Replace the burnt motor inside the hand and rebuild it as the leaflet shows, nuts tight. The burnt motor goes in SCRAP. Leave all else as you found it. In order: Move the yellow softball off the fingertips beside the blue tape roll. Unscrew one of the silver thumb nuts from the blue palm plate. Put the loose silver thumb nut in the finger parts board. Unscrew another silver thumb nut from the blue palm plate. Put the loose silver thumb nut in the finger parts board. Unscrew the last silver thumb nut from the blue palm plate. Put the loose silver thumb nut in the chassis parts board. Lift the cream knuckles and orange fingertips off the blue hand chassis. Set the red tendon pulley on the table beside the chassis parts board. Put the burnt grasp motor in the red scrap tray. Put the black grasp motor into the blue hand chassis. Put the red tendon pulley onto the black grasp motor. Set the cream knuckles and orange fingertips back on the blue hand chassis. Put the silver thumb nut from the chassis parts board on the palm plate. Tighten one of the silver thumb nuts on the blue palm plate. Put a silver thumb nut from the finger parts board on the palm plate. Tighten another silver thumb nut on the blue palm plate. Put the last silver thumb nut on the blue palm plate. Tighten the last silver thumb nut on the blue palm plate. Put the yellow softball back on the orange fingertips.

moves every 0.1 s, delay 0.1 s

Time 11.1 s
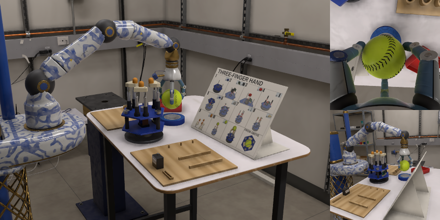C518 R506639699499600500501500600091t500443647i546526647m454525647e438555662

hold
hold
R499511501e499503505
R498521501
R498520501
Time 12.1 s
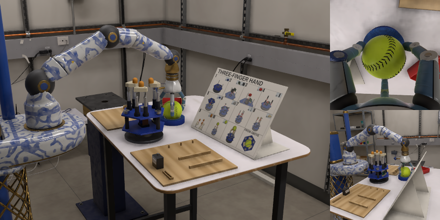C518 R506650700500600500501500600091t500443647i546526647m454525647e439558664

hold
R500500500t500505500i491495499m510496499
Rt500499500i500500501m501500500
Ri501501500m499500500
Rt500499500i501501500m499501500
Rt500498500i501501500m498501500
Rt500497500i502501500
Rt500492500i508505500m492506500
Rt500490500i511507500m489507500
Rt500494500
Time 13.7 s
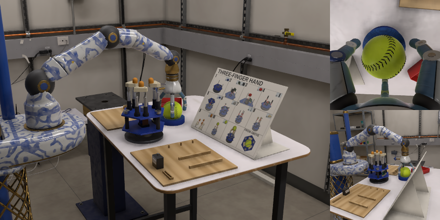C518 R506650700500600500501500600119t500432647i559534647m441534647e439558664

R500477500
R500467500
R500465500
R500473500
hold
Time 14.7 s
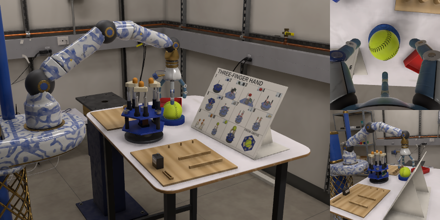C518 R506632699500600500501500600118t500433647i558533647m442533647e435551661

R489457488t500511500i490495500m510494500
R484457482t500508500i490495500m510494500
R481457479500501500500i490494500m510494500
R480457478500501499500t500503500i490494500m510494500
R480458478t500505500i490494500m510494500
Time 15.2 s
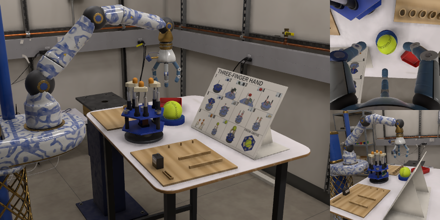C518 R497608690502600501502499600086t500445647i543525647m457524647e424535653

R479461478500501500500t500507500i490494500m510494500
R477467475t500508500i490494500m511494500
R474473472500501500500t500510500i489494500m511494500
R471481469t500512500i495497500m505498500
R469488467500501500500t500512500i495497500m505497500
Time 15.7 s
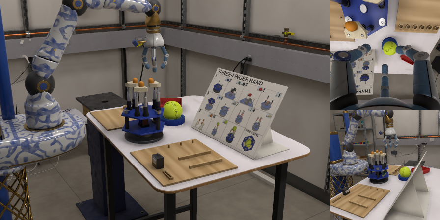C518 R483591676504600502503498600056t500459647i529517647m472516647e407521641

R467494465t500506499i498499499m502499499
R465498462t500511497i482490494m517490494
R464500462500501500500t500503500i498499500m501499500
R464500462t500508498i492495497m507496497
R465500462499501500500t500500501i507504502m493504502
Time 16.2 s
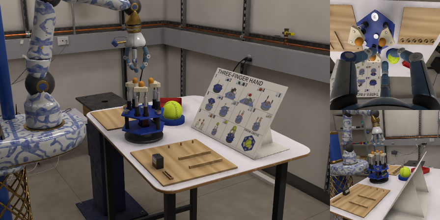C518 R464590656505600503505496600036t500470646i521512645m479512645e385513628

R467503464m495503502
R471509468500501500500
R476517474
R482527482
R489535488500501500500
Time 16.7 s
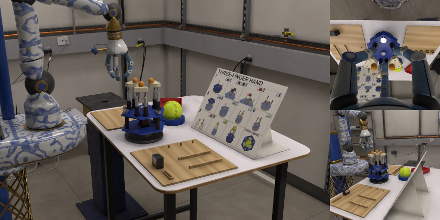C518 R449598640507600503506496600043t500470646i526515646m475515647e369513620

R495543494
R499547499
R505541503500501499500
R512532506
R519522509
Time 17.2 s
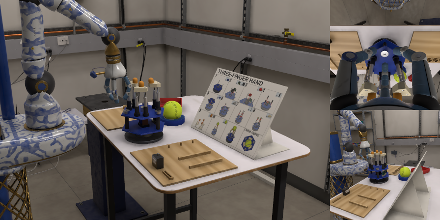C518 R451620640507600504508496600043t500470646i526515646m474515647e379513624

R523513511
R515506508
hold
hold
hold
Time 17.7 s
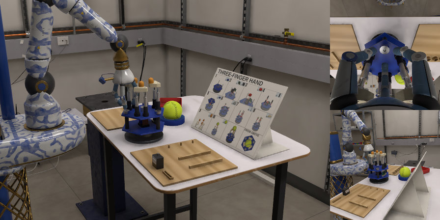C518 R457624643508600504508496600043t500470646i526515646m474515647e387514627

R500505500501507498500
R499509499501514497500
R499510499501516497500
R499510500501517497500
R500510500500517498500
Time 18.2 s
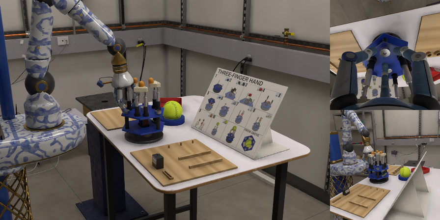C518 R457628643513599503531493595043t500470646i526515646m474515647e387514628

R499510500500515499500
R500506500500509500500
R500501500500503500500
R500500500
hold
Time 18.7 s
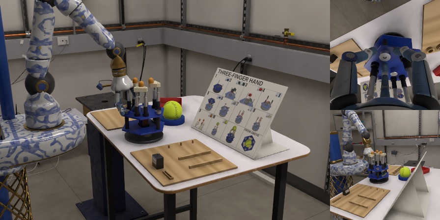C518 R457631643514599501544493589043t500470646i526515646m474515647e389514629

Rt500502500i498499500m503498500
Rt500508500i494496500m508496500
Rt500511500i490494500m511494500
Rt500512500i490494500m510494499
Rt500505500i496498500m505497499
Rt500501500m502499499
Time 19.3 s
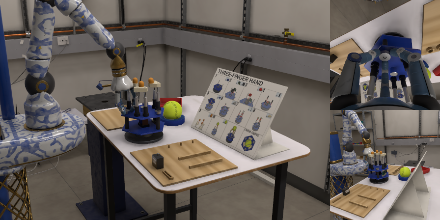C518 R457631643514599501544493589024t500480647i518510647m483510647e389514629

Rt500508496i490494495m511493494
Rt500516492i481489489m521488488
R500500500500499500500t500521489i475486484m527484483
R500500500500492500500
R500499500500484500500t500517491i479488487m522486486
R500499500500481500500t500514494i484490491m518489490
R500499499500481500500m519490489
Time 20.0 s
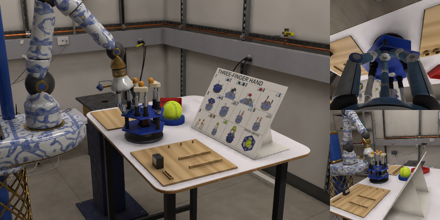C518 R457631643513599503529493595021t500481646i516510646m484509647e389514628

R500499499500481500500t500514493
R500500500501481500500
R500500500501481500500
R500499500500482500500
R500499500500489500500
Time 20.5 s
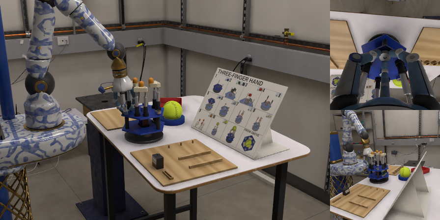C518 R457631642511599508493493599021t500481646i516510646m484509647e390514628

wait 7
Rt500507497i492494496m510495495
Rt500499500i499500500m501500500
Ri501500500m499500500
Rt500499500i501501500m499501500
Rt500499500i502501500m499501500
Rt500498500i502501500m498501500
Rt500491500i507504500m492505500
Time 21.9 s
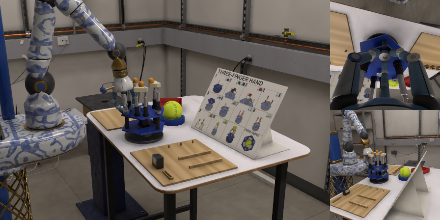C518 R457631642511599509487493599027t500478647i518511646m481510647e390514628

Rt500486500i512507500m488507499
Rt500483500i516509500m485509499
Rt500483500i517509500m484509500
Rt500487500i513507500m487508500
Rm492505500
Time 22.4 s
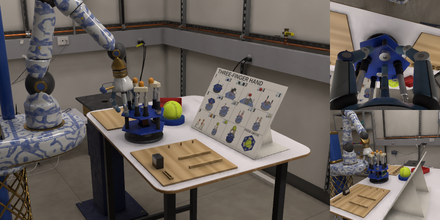C518 R457631642511599509487493599067t500457647i536521647m464520647e390514628

hold
hold
R497499499499503502500
R494499497497509505500
R491500496495512507500
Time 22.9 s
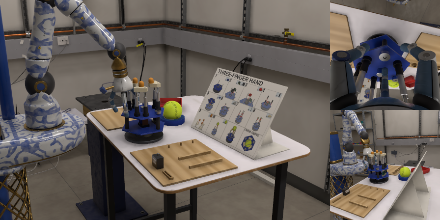C518 R456631642509599507491494599079t500452647i541524647m458524647e390514628

R490500496495513508500
R488500498496511506500
R484500503
R481500504
R481500500
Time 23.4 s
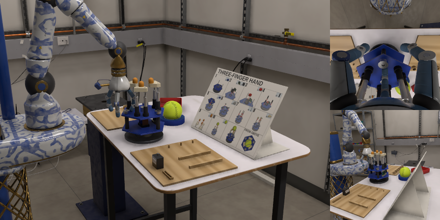C518 R448631642500600500508500600080t500452647i541524647m457525647e388514628

R484500494m502498500
R488500490m503496500
R493499487m503494500
R498499485m503493500
R503500485m501493500
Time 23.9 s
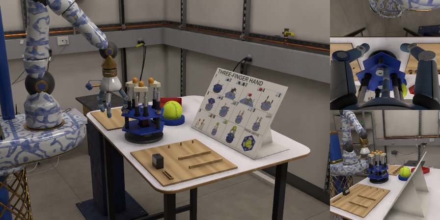C518 R441631638500600500507500600079t500452647i541524647m461528647e382513625

R509501487
R513501491m495495500
R515501497m492496500
R515500503m491499500
R512500507m492502501
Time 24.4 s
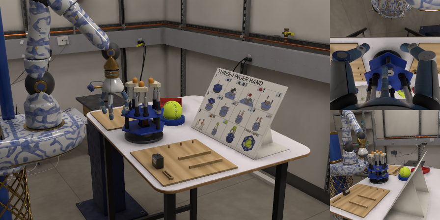C518 R447631633500600500508500600075t500452647i541524647m461518646e387514626

R508500511m494503501
R503500514m495503501
R498500514
R493500511m501503500
R489499507m504503500
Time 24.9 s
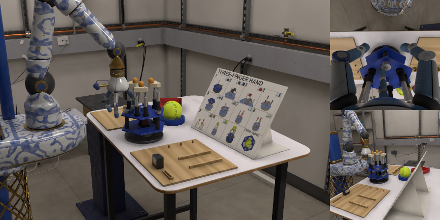C518 R449631640500600500508500600083t500452647i541524647m450521647e389514628

R486499503m508502500
R485500498m511500500
R487500493m515498499
R491500488m516495499
R496500485m514491499
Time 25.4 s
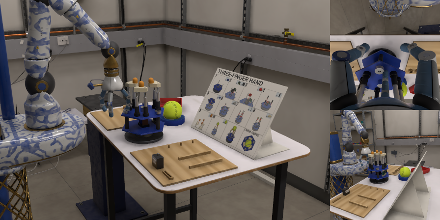C518 R442631640501600500507500600084t500452647i541524647m455532646e383513626

R502500486m509490499
R508500488m502491500
R512500492m499497501
R513500497m495498501
R514500503m491500502
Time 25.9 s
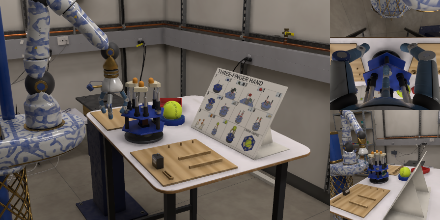C518 R445630634500600500508500600071t500452647i541524647m471521645e386514626

R513501508m487502502
R509501512m485507503
R504501514m484511503
R498501514m488515502
R493500512m495515500
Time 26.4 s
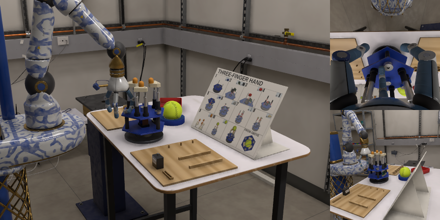C518 R450631638500600500509500600080t500452647i541524647m453517647e389514628

R489499507m501510499
R487500502m503505499
R487500498m505499500
R489499493m506496500
R492500489m506494500
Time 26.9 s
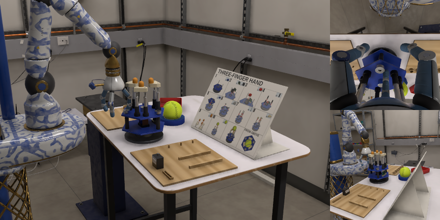C518 R443630640500600500508500600085t500452647i541524647m453532646e384513626

R496500487m508492500
R502500486m506488500
R508500487m502487501
R512500491m497488501
R515501497m492492501
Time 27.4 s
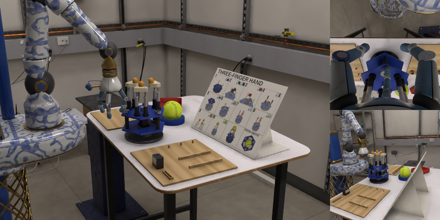C518 R443630634500600501507499600074t500452647i541524647m468524645e384513625

R515502503m489497501
R513501508m488502501
R509501511m488506502
R504501513m489508501
R499500513m493509501
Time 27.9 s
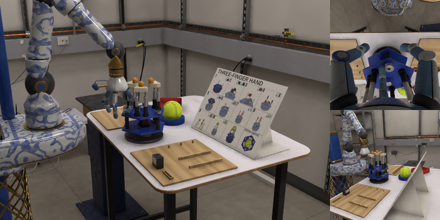C518 R449631637500600500509500600078t500452647i541524647m456514646e389514628

R494499512m497509500
R490499507m501506500
R487500502m504503500
R488500500m508502500
R494500499m512500500
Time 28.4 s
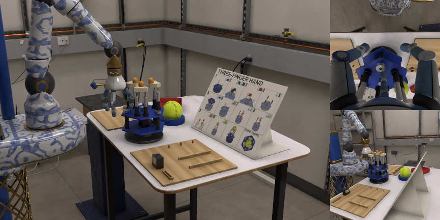C518 R445630641500600500508500600087t500452647i541524647m447528646e385513627

Rm514497500
Rm511495500
Rm508494500
R498500497
R494500493
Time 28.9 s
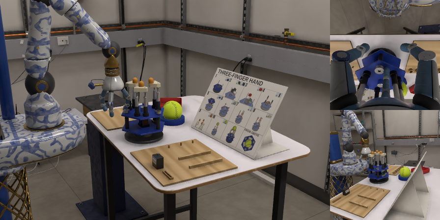C518 R444630641500600500508500600078t500452647i541524647m462527646e385513627

R494499489m501496500
R498499487m499497500
R503500487m497497500
R508501489m495498500
R512501493m492498501
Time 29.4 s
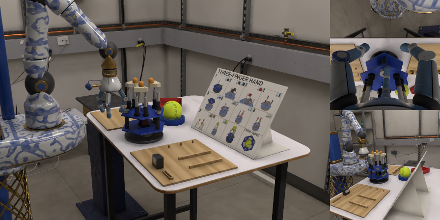C518 R443630635500600501507499600074t500452647i541524647m468525646e383513625

R514501497m489499501
R515501503m485501502
R514501508m483503502
R510501512m484508502
R504501514m487508501
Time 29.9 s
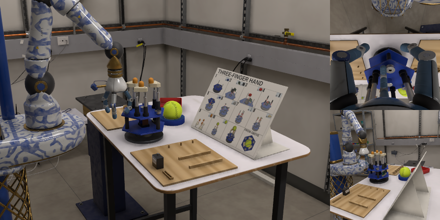C518 R449630635500600500508500600078t500452647i541524647m457518647e389514627

R498500513m495507500
R493499510m502503500
R490499506m507501500
R488500502m508499500
R486500497m509497499
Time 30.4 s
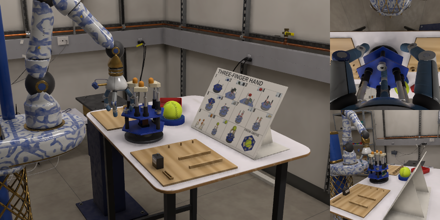C518 R447630641500600500508500600085t500452647i541524647m451528647e386514627

R487500492m510494499
R491500488m511491499
R497500486m510490499
R502500486m506491500
R508500488m500493500
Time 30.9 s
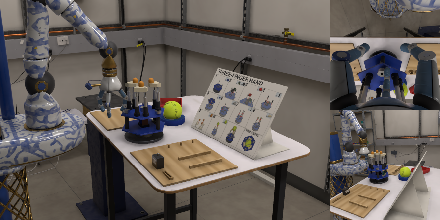C518 R442630636500600500507500600076t500452647i541524647m466527645e382513625

R512500493m496495501
R514501497m492497501
R514501502m488499502
R513501508m486502502
R509501512m486507502
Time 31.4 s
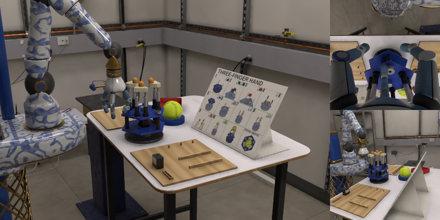C518 R448630634500600500508500600072t500452647i541524647m465514645e388514627

R504501513m489509501
R498500513m494510500
R493499511m499507500
R489499506m501503500
R487500502m504502500
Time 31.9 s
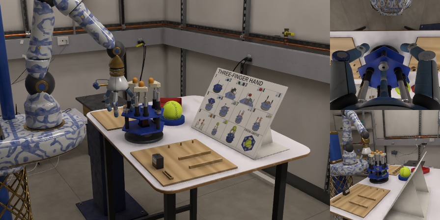C518 R448630641500600500508500600084t500452647i541524647m450525647e387514628

R487500497m507501500
R488499492m510498500
R491500489m511494500
R496500486m511490500
R502500486m508488500
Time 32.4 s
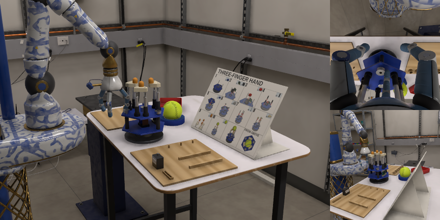C518 R442630638500600500507500600083t500452647i541524647m458534646e382513625

R508500487m503487500
R512501492m498492500
R514501498m495496501
R516501502m494500501
R518501505m493503501
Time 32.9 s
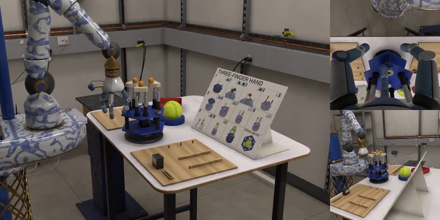C518 R447630634500600500508500600074t500452647i541524647m464517646e387514627

R516500507500503499500m494505501
R511499509500510496500m497505500
R507499510501515494500m499504500
R506499511501517493500
R507499511502517494500
